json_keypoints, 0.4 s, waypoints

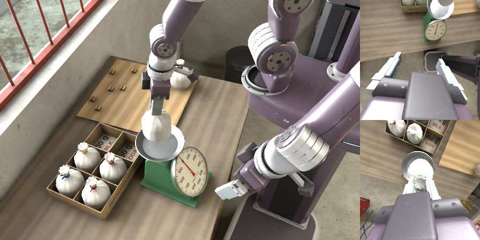R 234 -444 1135, 8 -12 -99, -82 -57 0, 30. L 391 -147 1198, -10 -46 -88, -98 21 0, 94. Base. Camera 819 -62 1862, -59 -31 -75, -46 89 -1
{"right": {"points": [224.6, -429.8, 1253.6, 254.8, -430.1, 1134.8, 213.8, -458.4, 1135.0]}, "left": {"points": [403.1, -92.1, 1303.8, 335.2, -135.0, 1198.0, 446.6, -159.1, 1197.7]}, "base": [0.0, 0.0, 0.000]}

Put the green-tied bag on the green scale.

{"right": {"points": [236.1, -424.0, 1208.5, 262.4, -426.0, 1089.7, 230.5, -449.9, 1089.8]}, "left": {"points": [403.8, -93.6, 1303.5, 335.8, -136.4, 1197.7, 447.2, -160.6, 1197.3]}}
